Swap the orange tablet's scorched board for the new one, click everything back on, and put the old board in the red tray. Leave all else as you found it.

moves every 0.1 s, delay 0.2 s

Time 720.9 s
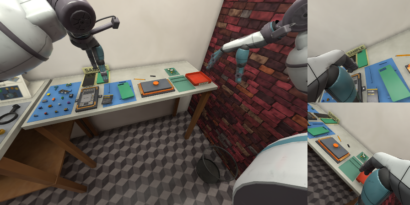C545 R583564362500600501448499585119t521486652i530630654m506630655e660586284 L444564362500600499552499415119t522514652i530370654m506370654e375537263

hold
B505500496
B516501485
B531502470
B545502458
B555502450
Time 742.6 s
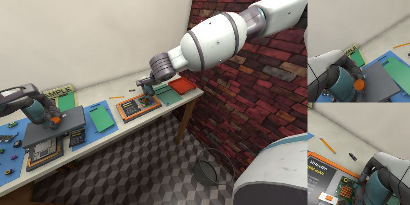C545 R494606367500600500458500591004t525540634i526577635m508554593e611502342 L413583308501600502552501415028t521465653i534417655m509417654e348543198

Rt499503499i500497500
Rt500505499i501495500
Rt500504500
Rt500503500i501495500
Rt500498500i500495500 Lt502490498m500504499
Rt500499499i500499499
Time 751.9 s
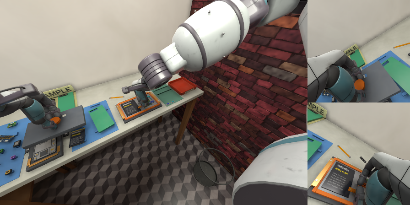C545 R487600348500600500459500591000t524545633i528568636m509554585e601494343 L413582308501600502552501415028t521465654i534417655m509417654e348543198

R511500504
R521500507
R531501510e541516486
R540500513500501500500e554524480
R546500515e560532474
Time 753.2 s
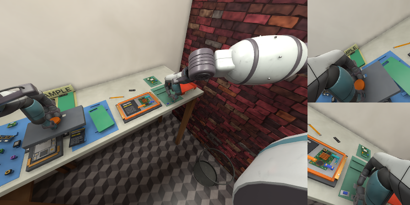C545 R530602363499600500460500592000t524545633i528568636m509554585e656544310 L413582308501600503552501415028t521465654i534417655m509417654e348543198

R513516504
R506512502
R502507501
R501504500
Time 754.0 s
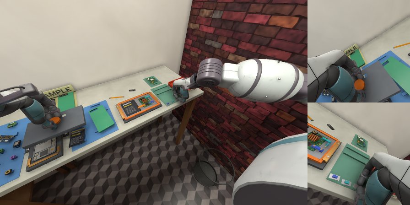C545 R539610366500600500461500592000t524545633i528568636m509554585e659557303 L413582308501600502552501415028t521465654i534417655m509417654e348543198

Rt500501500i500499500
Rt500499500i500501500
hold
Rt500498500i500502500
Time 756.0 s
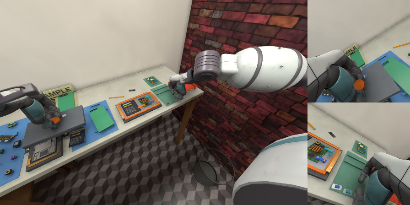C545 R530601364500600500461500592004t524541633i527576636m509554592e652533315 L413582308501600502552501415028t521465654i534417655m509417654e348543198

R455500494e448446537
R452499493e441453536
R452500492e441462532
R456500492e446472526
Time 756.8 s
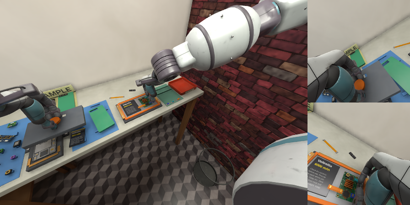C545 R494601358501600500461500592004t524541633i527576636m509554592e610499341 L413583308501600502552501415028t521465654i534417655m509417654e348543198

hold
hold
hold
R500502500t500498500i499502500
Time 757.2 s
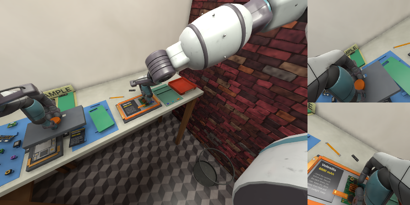C545 R492601358500600500461500592004t524541633i527576636m509554592e609499341 L413582308501600502552501415028t522465654i534417655m509417654e348543198

R500503500t500495500i499504500
R500505501i499504499
R500507501
R500508500
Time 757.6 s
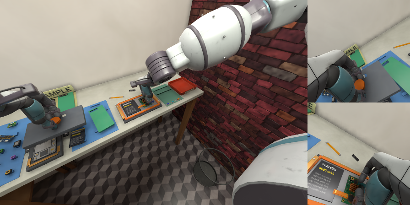C545 R492602358500600500461500592010t524537633i526580636m509554592e608499342 L413582308501600502552501415028t522465654i534417655m509417654e348543198

R500507500
R500505500
R500504500
hold
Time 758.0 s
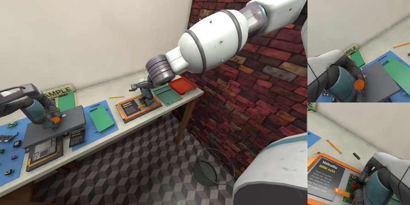C545 R492605358500600500461500592011t524536633i526581635m509554592e607501343 L413582308501600502552501415028t522465654i534417655m509417654e348543198

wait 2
Rt500504500i500497500
Rt500506500i501495500
Lt500491498
Rt500498500i501495501
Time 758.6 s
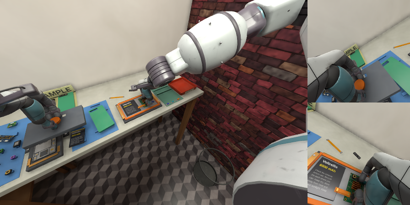C545 R492605358500600500461500592008t524538633i526579635m509554592e607501343 L413582308501600502552501415028t522465654i534417655m509417654e348543198

Rt500498499i500499500
Rt501504497i501495497m500500498
Rt501511495i501491494m500499496
Rt501515494i502487493
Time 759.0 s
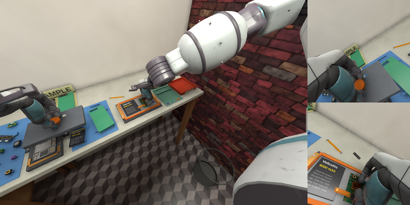C545 R492605358500600500461500592007t524538633i527575636m509554592e607501343 L413582308501600502552501415028t521465654i534417655m509417654e348543198

R500499500m500500496
R500498500t502516494i503485493m500500496
R500496500t502516493m500500496
R499493500i503485492m500500496
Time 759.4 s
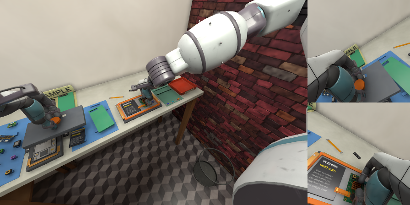C545 R492605358500600500461500592006t524539633i526576635m509554588e607501343 L413582308501600502552501415028t521465654i534417655m509417654e348543198

R499489500m500500496
R500486500
R500489500m500501497
R500492500
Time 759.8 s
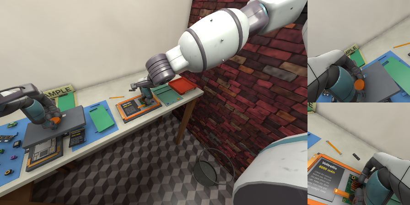C545 R492602358500600500461500592005t524539634i527575636m509554582e608499342 L413582308501600502552501415028t521465654i534417655m509417654e348543198

R500495500
Rm500501498
hold
hold
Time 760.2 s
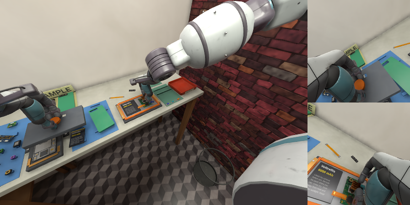C545 R492599358500600500461500592006t524539634i527575636m509555580e609498341 L413582308501600502552501415028t521465654i534417655m509417654e348543198

R495501498
R487502496
R476503494500499500500
R466504491500498500500
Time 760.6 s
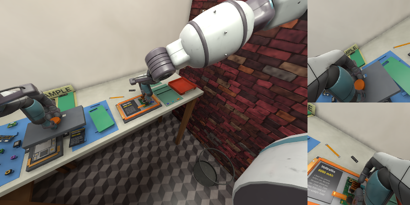C545 R490599358500600500461500592006t524539634i527575636m509556578e605497342 L413582308501600502552501415028t521465654i534417655m509417654e348543198

R460505489500498500500
R459507488500498500500e451496513
R466508491e463507513
R477509493500499500500e479519513
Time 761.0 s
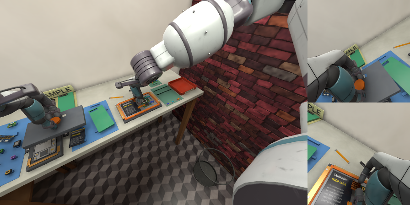C545 R476601354500600500459500591006t524539634i527575636m509556578e586493348 L413582308501600502552501415028t521465654i534417655m509417654e348543198

R489508497
R497508499
R500505500
R500504500
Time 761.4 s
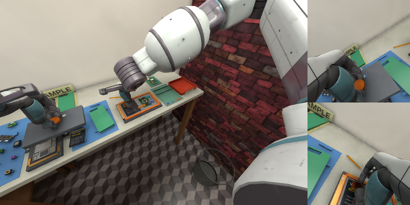C545 R467605351501600500458501591006t524539634i527575636m509556578e579498351 L413582308501600502552501415028t521465654i534417655m509417654e348543198

hold
hold
hold
Rt501508496i501492496
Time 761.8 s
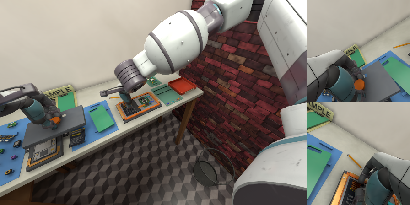C545 R467606352501600500458500591006t524539634i527575636m509556578e579499352 L413582308501600502552501415028t521465654i534417655m509417654e348543198

Rt499500500i500499500
R500500500t500499500i500501500
Rt500499500
Rt500498500i500502500
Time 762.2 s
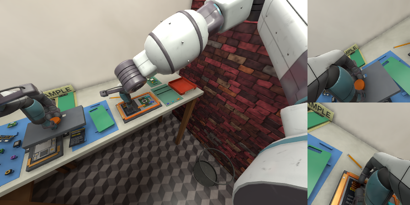C545 R467606352501600500458500591006t524539634i527575636m509556578e579499352 L413582308501600502552501415028t521465654i534417655m509417654e348543198

Ri499503500m500499505
Rt500500499m500500507
Ri500501499m500500507
R501499500m500500508
R503496501m500500507
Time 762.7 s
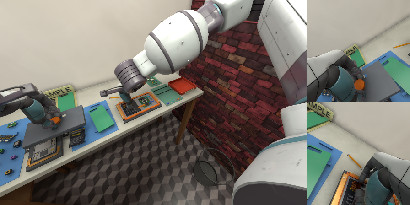C545 R467606352501600500458500591009t524537633i526579636m509555584e579499352 L413582308501600502552501415028t521465654i534417655m509417654e348543198

R509493505500501500500m500499505
R516492509500503500500m500500503
R524493514500504500500
R530496517500505500500m500500501
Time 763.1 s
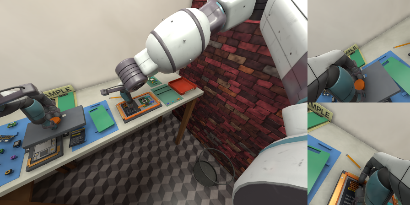C545 R470604353501600500459500591008t524538633i526578635m509554592e584498350 L413582308501600502552501415028t521465654i534417655m509417654e348543198

R530500517500505500500
R524503514500504500500
R515506509500503500500
R507507505
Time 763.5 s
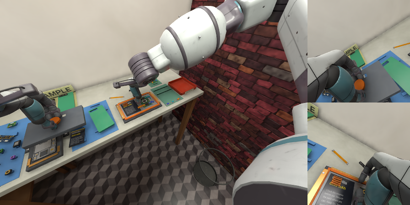C545 R482603360500600500465500594008t524538633i526578635m509554593e597501347 L413582308501600503552501415028t521465654i534417655m509417654e348543198

R502506502
R501504500e500504501
Re500504501
R500501500
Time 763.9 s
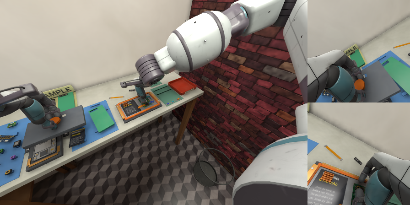C545 R485605362500600500467500594008t524538633i526578635m509554593e599502347 L413582308501600502552501415028t521465654i534417655m509417654e348543198

hold
hold
R500500500
Rt500503500i500497500
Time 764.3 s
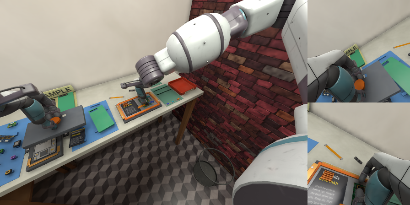C545 R485606362500600500467500595008t524538633i526578635m509554593e599503347 L413582308501600502552501415028t521465654i534417655m509417654e348543198

Rt500505500i500495500
hold
Rt500503500i500495500
Rt500502500i500495500
Rt500497500i500495500
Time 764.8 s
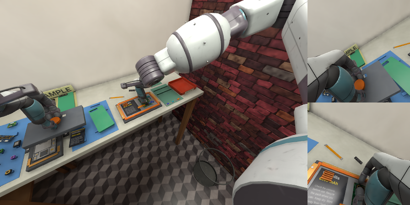C545 R485606361500600500467500594002t524542633i527574635m509554593e599503347 L413582308501600502552501415028t521465654i534417655m509417654e348543198

Rt500499500i500499500
Rt501505498i501495497m500500498
Rt502511495i502491494m500499496
Rt502515493i503487492
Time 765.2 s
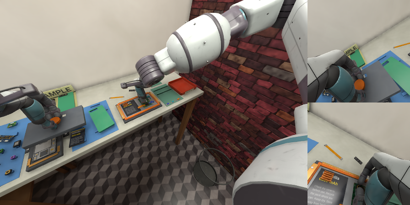C545 R485606362500600500467500595000t524542633i527570636m509554593e599503347 L413582308501600502552501415028t521465654i534417655m509417654e348543198

R500500499501500500500t502514493m500500496
R500499499502500501500t501515493i502486492m500500496
R499499499504500502500m500500496
R500497499505500502500m500500496
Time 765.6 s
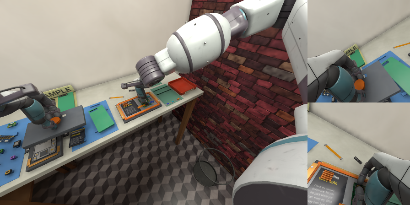C545 R485606362500600501467499594000t525542633i528571636m509554588e599503347 L413582308501600502552501415028t521465654i534417655m509417654e348543198

R500496498504500502500m500500496
R500493499503500501500
R500491500500500500500m500500496
R499490501497500498500
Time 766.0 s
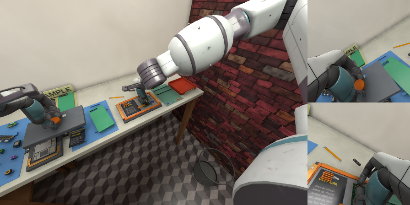C545 R485604361497600507467492594000t524543633i527570636m509554582e600504347 L413582308501600502552501415028t521465654i534417655m509417654e348543198

R499490501495500498500
R499492501495500498500m500502499
R500495501496500498500
hold
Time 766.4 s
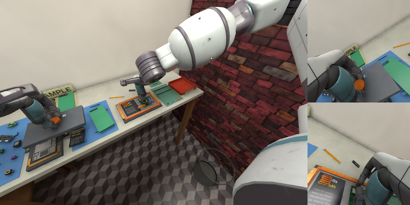C545 R485600361499600502467498594000t524543633i527570636m509554579e601501346 L413582308501600502552501415028t521465654i534417655m509417654e348543198

hold
hold
R505500501
R512500502500499500500
R522500503500498500500
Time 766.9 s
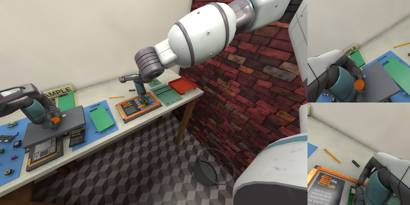C545 R485599361500600500467501594000t524543633i527570636m509556579e601500345 L413582308501600502552501415028t521465654i534417655m509417654e348543198

R531501504500497500500
R539502506500495500500
R545503507500495500500
R543507506500495500500
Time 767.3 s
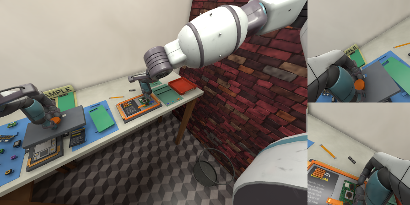C545 R495600363501600500463500593000t524543633i527570636m509556579e617505339 L413582308501600503552501415028t521465654i534417655m509417654e348543198

R537511505500496500500e547535475
R527515504
R518517503
R510514502
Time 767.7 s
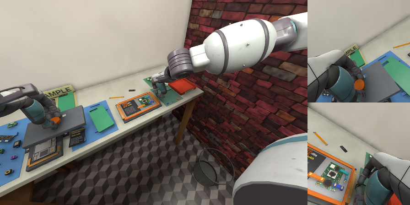C545 R512603366500600500457500590000t524543633i527570636m509556579e637519329 L413582308501600503552501415028t521465654i534417655m509417654e348543198

R505511500
R501506500
R500503500
hold
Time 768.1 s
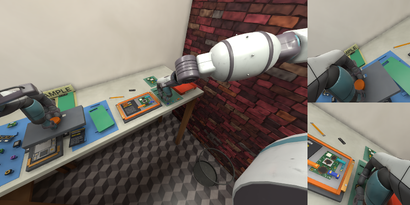C545 R517608366500600500457500590000t524543633i527570636m509556579e639522327 L413582308501600502552501415028t521465654i534417655m509417654e348543198

R500501500
hold
R500500500500499500500
hold
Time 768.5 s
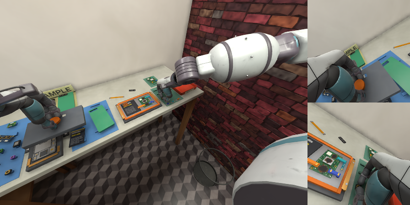C545 R517609366500600500457500590000t524543633i527570636m509556579e639522327 L413582308501600502552501415028t521465654i534417655m509417654e348543198

hold
Rt501511494i502490494
Rt501504498i501496498
Rt500499500i500501500
hold
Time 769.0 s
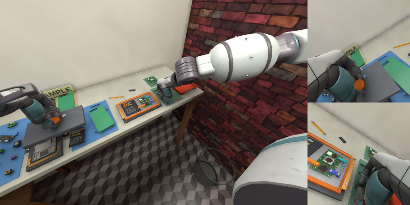C545 R517609366500600500457500590000t524543633i527570636m509556579e639522327 L413582308501600502552501415028t521465654i534417655m509417654e348543198

Rt500498500
Rt500497500i499504500m500499503
Ri499505500m500499508
Rt500499500m500498509
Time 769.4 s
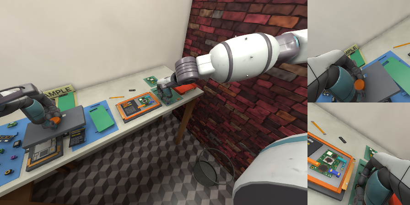C545 R517609366500600500457500590002t524541633i527571636m509556579e639522327 L413582308501600502552501415028t521465654i534417655m509417654e348543198

Rt500501500m500499509
Rt500501500m500500506
R500499500
R499496500m500501502
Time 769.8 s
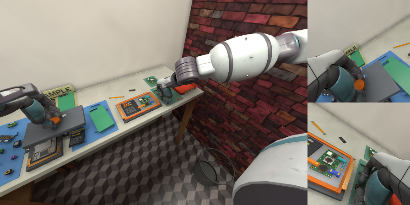C545 R517609366500600500457500590004t524540633i526576636m509554591e639522327 L413582308501600502552501415028t521465654i534417655m509417654e348543198

R497491499
R493486496
R488483492
R479484487500501500500
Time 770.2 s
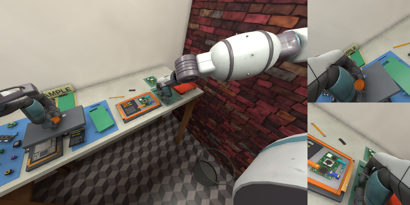C545 R515605366500600500457500590004t524541633i526576636m509555593e638521328 L413582308501600502552501415028t521465654i534417655m509417654e348543198

R471487482
R463492478e456472524
R459498476500501500500
R460504476
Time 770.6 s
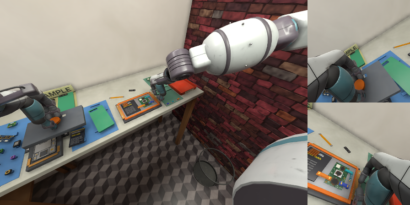C545 R506600360500600500458500591004t524541633i526576636m509555593e631513332 L413582308501600502552501415028t521465654i534417655m509417654e348543198

R465507479
R474510484
R483511489
R492510495
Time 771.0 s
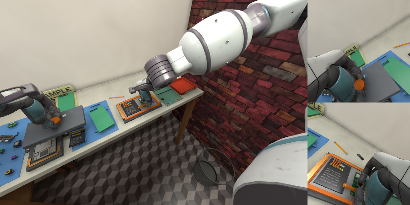C545 R489603349501600500458500591004t524541633i526576636m509555593e605502345 L413583308501600502552501415028t521465654i534417655m509417654e348543198

R497509498
R500506500
R500504500
hold
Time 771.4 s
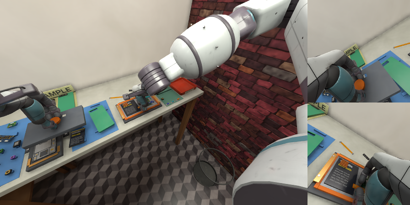C545 R486607348500600500458500591004t524541633i526576636m509555593e600503347 L413582308501600502552501415028t521465654i534417655m509417654e348543198

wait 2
Rt500503500i501496500
Rt500505500i501495500
Ri501495500
Rt500499500i500495500
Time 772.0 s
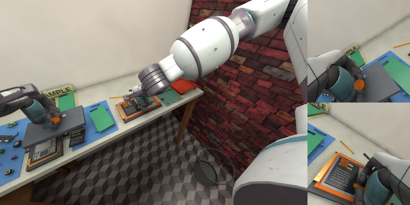C545 R486607348500600500458500591002t524542633i527574636m509555593e600503347 L413582308501600502552501415028t521465654i534417655m509417654e348543198

Ri500495500
Rt500499500i500497500
Rt500503499i500498499m500500499
Rt500505498i500498498m500499496
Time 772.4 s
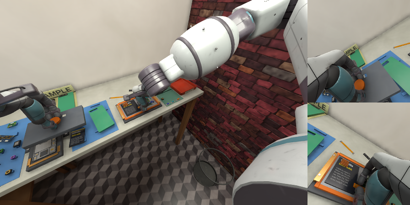C545 R486607348500600500458500591000t524543633i527569636m509555593e600503347 L413582308501600502552501415028t521465654i534417655m509417654e348543198

R501499499
R501498500i501497499m500500496
R500496500i501497498m500500496
R499493500m500500496
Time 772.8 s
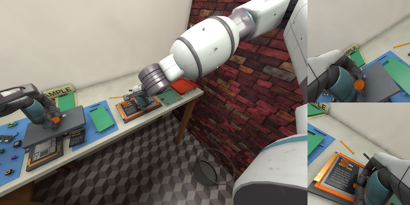C545 R486607348500600500458500591000t524544633i527568635m509554589e600503347 L413582308501600502552501415028t521465654i534417655m509417654e348543198

R499489500t500504498i500497498m500500496
R500487500t501504499
R501489500
R500492500
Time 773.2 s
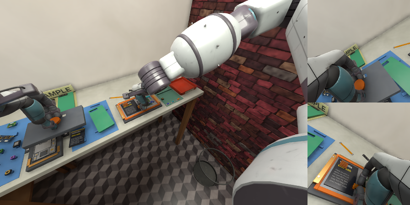C545 R486604348500600500458500591000t524545633i527568635m509554584e601501346 L413582308501600502552501415028t521465654i534417655m509417654e348543198

R500495500
hold
hold
hold
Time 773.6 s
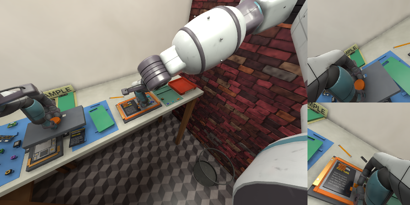C545 R486601348500600500458500591000t524545633i527568635m509554583e602500345 L413583308501600502552501415028t521465654i534417655m509417654e348543198

R496501497
R491502494
R485504490
R483507488e473500509
R483509489e473502509
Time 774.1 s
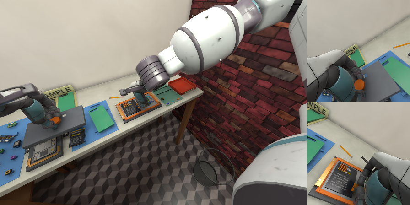C545 R484601346500600500458500591000t524545633i527568635m509554583e597499347 L413582308501600502552501415028t521465654i534417655m509417654e348543198

R487509491e478502507
R493509495
R497507498
R500505499
